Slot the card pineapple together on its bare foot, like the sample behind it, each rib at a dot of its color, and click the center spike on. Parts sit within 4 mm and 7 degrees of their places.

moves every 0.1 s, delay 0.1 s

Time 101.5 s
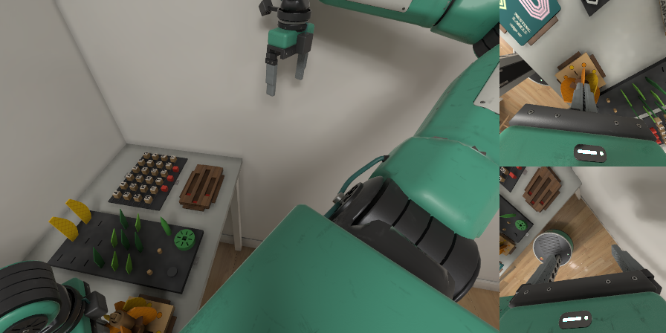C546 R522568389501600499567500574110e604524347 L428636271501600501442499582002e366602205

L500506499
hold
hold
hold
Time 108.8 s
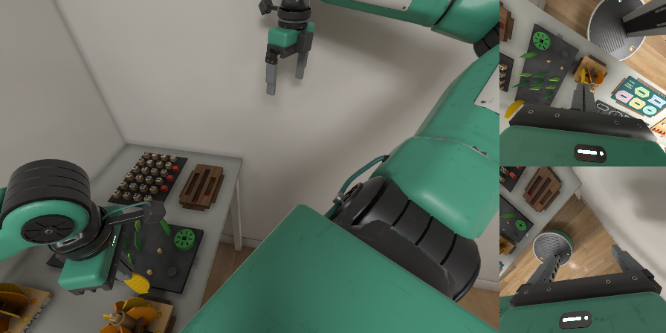C546 R522568389501600499567500574110e604524347 L448607286499600500512501401002e369567237

L534531464499519499500
L510536473500515499500
L487538484500510499500
L473533493500505499500
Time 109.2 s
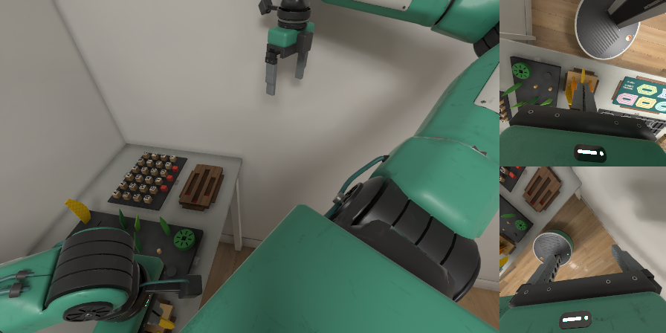C546 R522568389501600499567500574110e604524347 L457622273500600500486500401002e372575241

L471523500
L479513502
L489506501500500501500
L496502500
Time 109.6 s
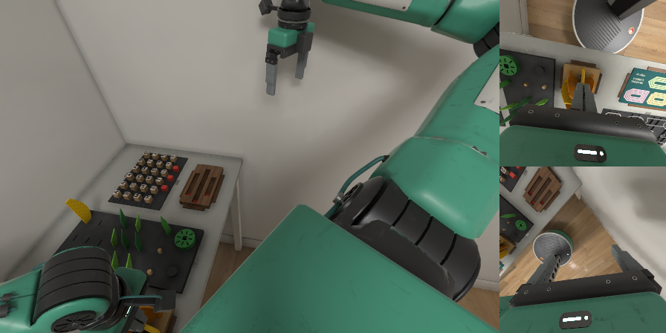C546 R522568389501600499567500574110e605524347 L447631274501600500483500401002e366580229

hold
hold
hold
L499500499
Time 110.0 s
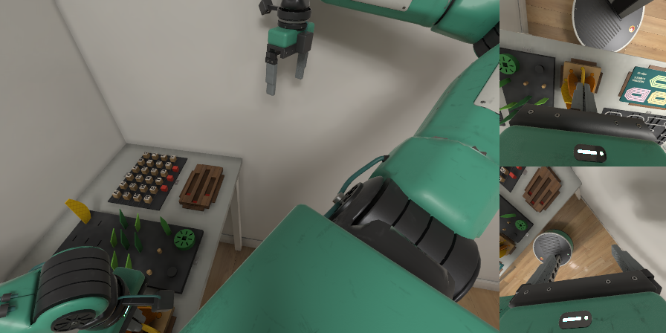C546 R522568389501600499567500574110e604524347 L446631274500600500483500401002e366580228

L497502500
L496503500
L496502500
L495501500
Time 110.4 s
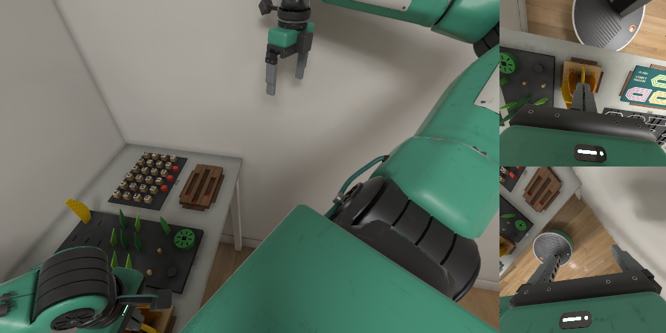C546 R522568389501600499567500574110e604524347 L445632274500600500483500401002e365581227

L494500499
L494501499
L496501499
L498500499
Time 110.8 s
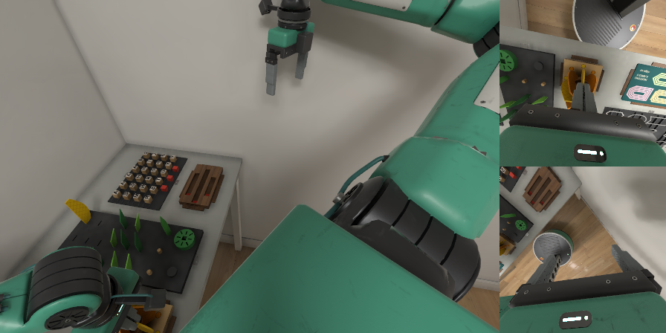C546 R522568389501600499567500574110e604524347 L443633274501600500483500401002e364581225

hold
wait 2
L498500499
L497501500
L497502500
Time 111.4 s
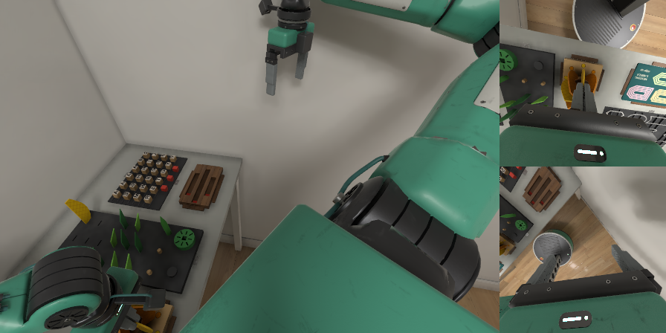C546 R522568389501600499567500574110e604524347 L443633274500600500483500401002e364581224

L498504499
L499505499
L499506499
L499507499
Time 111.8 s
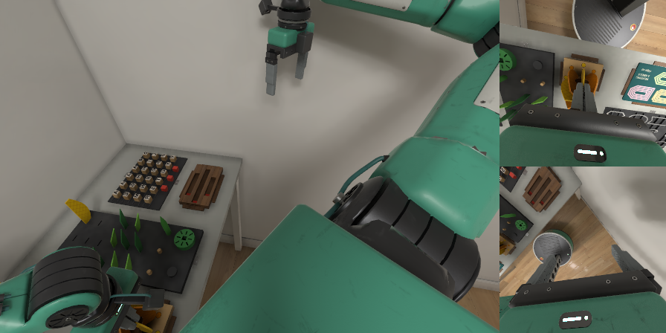C546 R522568389501600499567500574110e604524347 L442634275501600500483500402002e364581224

L499507499
L499506499
L499506499
hold
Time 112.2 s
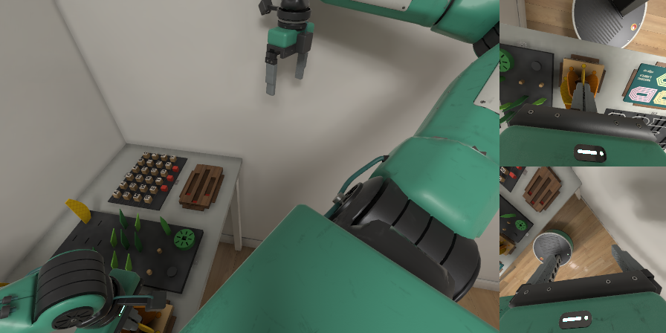C546 R522568389501600499567500574110e604524347 L442636275500600500483500401002e364583224

hold
L499500499501500501509
L499500499501500501510
L499500499500500500507
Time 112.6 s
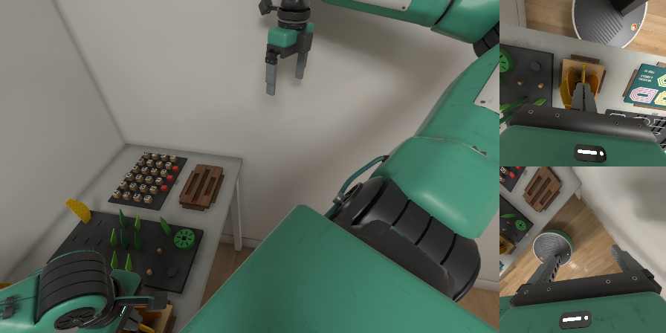C546 R522568389501600499567500574110e604524347 L442637275500600500483500401002e364583224

L500499498500500500500
L501499498
hold
hold
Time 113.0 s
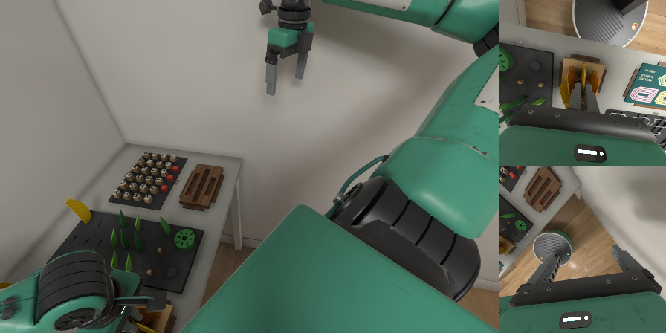C546 R522568389501600499567500574110e604524347 L442637275500600500483500401008e365583224

hold
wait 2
L500490498
L500479499
L498467502
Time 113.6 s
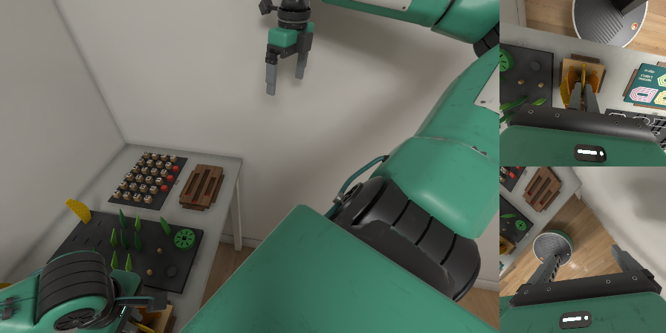C546 R522568389501600499567500574110e604524347 L442636275500600500483500401008e365582224

L494457506500497500500
L483455515500490500500e495469500
L473459525500484500500
L465470534500478500500
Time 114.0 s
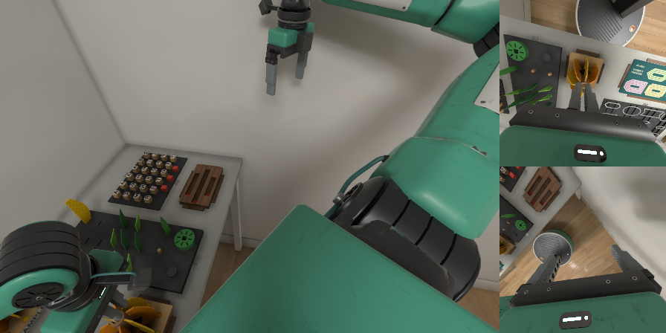C546 R522568389501600499567500574110e604524347 L438619278500600500490500401008e363572225

L460481540500474500505
L457491542500472500500
L457498542500470500500
L457503543500468501500
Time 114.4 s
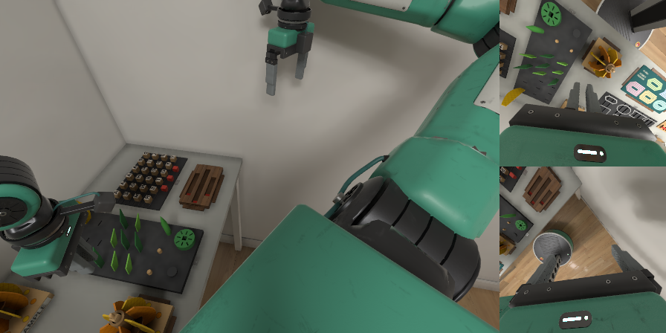C546 R522568389501600499567500574110e604524347 L422610295501600500527499404013e362566224

L456507543501467501500e506500513
L457510542501467501500e507500515
L457512542501467501500
L458515542501469501500
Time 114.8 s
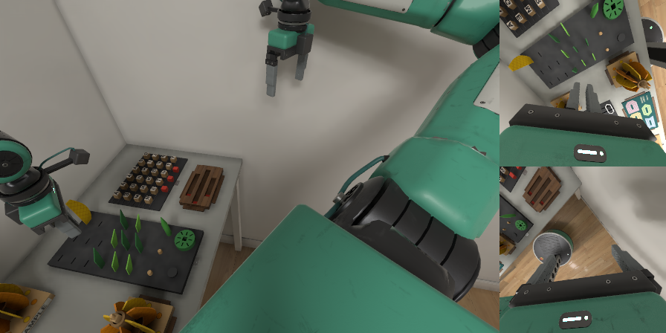C546 R522569389501600499567500574110e605525347 L403613314501600499569499428013e364566229

L458517542501471501500
L458519541500473501500
L460520540500477501500e523505533
L464521536501483502500e525505534
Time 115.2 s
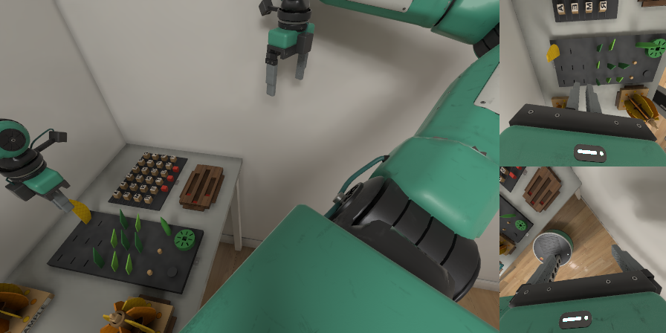C546 R522568389501600499567500574110e605524347 L386618331501600500592499460013e371569240

L468521531501489502500e527504532
L479518521501495501500
L488513511
L495507503
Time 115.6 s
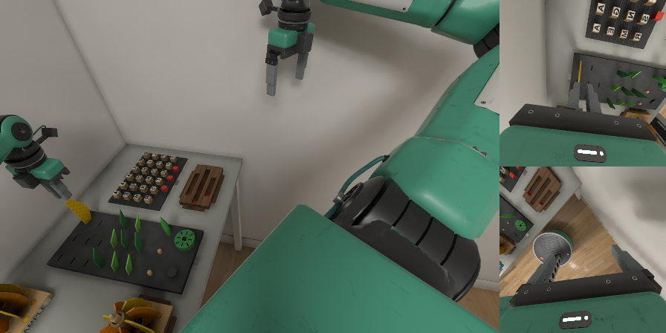C546 R522568389501600499567500574110e605524346 L371627345501600500598499482013e381570253

hold
L501500499
hold
L501500499
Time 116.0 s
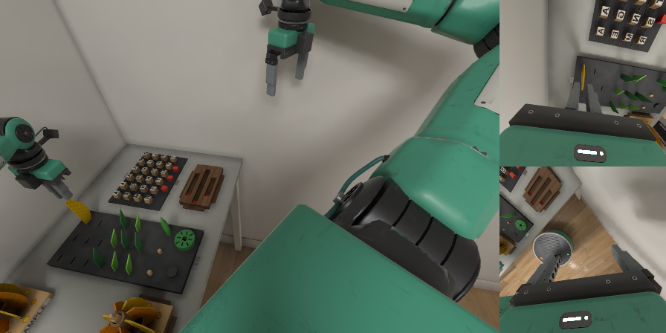C546 R522568388501600499567500574110e605524347 L369630347501600500598499482013e382571255

L501505499
L502512499
L501515499
L500514499
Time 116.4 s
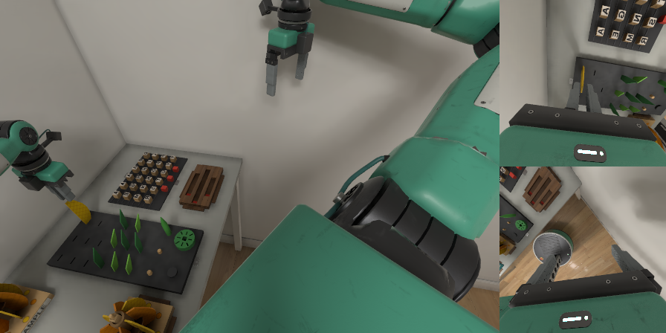C546 R522568389501600499567500574110e605524347 L369633348501600500598499482013e383573255

L500510498
L501506498
hold
hold
